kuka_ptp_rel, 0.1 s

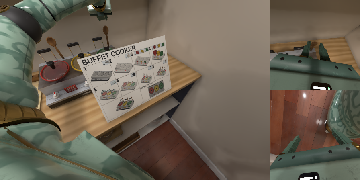R joints 30 32 -122 55 -134 22 -118, 83 -323 407, -26 0 -97, -1 100 0, 110. L joints 117 57 -96 72 77 -87 85, 667 557 1144, 58 54 -62, 68 -74 -1, 30. Torso joints 280. Base. Head 30 50. Camera 157 39 1310, 56 32 -77, 50 -87 0

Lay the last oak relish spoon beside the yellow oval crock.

R: PTP_REL {A1 -0.03, A2 0.05, A3 0.10, A4 0.13, A5 -0.35, A6 0.13, A7 0.21}
L: PTP_REL {A1 0.01, A2 0.12, A3 0.00, A4 0.07, A5 0.00, A6 0.06, A7 -0.04}
SET_base({forward -0.4, left 0.4, turn_left 0.22})
